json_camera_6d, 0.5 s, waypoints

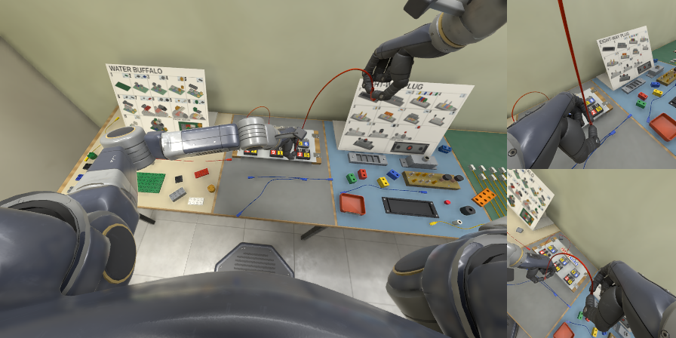R 258 -161 388, -2 62 79, -14 -78 61, 0, tips 18 34 107, 19 55 108, 6 45 63, -10 43 56, -22 42 51. L 143 -56 607, 46 58 68, -35 82 -46, 0, tips 18 -35 106, 19 -55 108, 6 -43 70, -10 -40 62, -21 -40 56. Base. Camera 731, 0 -49 -87
{"right": {"position": [0.258, -0.161, 0.388], "rotation": [-0.990, 0.093, -0.101, -0.136, -0.781, 0.609], "gripper": 0.000, "thumb": [0.018, 0.034, 0.107], "index": [0.019, 0.055, 0.108], "middle": [0.006, 0.045, 0.063], "ring": [-0.010, 0.043, 0.056], "little": [-0.022, 0.042, 0.051]}, "left": {"position": [0.143, -0.056, 0.607], "rotation": [0.820, 0.024, -0.571, -0.345, 0.817, -0.461], "gripper": 0.000, "thumb": [0.018, -0.035, 0.106], "index": [0.019, -0.055, 0.108], "middle": [0.006, -0.043, 0.070], "ring": [-0.010, -0.040, 0.062], "little": [-0.021, -0.040, 0.056]}, "base": [0.000, 0.000, 0.000]}

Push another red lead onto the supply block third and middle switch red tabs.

{"right": {"position": [0.256, -0.165, 0.409], "rotation": [-0.990, 0.089, -0.108, -0.137, -0.784, 0.606], "gripper": 0.000, "thumb": [0.018, 0.041, 0.105], "index": [0.021, 0.047, 0.104], "middle": [0.006, 0.045, 0.063], "ring": [-0.010, 0.043, 0.056], "little": [-0.021, 0.042, 0.051]}, "left": {"position": [0.138, -0.065, 0.613], "rotation": [0.828, 0.006, -0.561, -0.321, 0.824, -0.466], "gripper": 0.000, "thumb": [0.018, -0.039, 0.105], "index": [0.020, -0.051, 0.106], "middle": [0.006, -0.044, 0.064], "ring": [-0.010, -0.041, 0.057], "little": [-0.021, -0.041, 0.052]}, "base": [0.000, 0.000, 0.000]}
